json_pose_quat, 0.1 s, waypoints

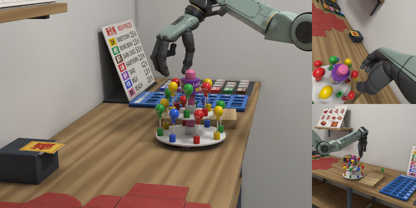R 707 -140 1054, 2 2 -100, 79 61 3, 44, tips 19 25 149, 31 88 150, 8 88 150, -13 49 76. Base. Camera 317 1330 1324, 28 -93 -24, -96 -29 -2
{"arm": {"position": [0.707, -0.140, 1.054], "rotation": [0.004, 0.441, 0.897, 0.012], "gripper": 0.044, "thumb": [0.019, 0.025, 0.149], "index": [0.031, 0.088, 0.150], "middle": [0.008, 0.088, 0.150], "ring": [-0.013, 0.049, 0.076]}, "base": [0.000, 0.000, 0.000]}

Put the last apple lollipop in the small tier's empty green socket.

{"arm": {"position": [0.731, -0.199, 1.048], "rotation": [0.003, 0.565, 0.825, 0.012], "gripper": 0.047, "thumb": [0.019, 0.024, 0.149], "index": [0.031, 0.089, 0.150], "middle": [0.008, 0.089, 0.150], "ring": [-0.013, 0.048, 0.079]}}
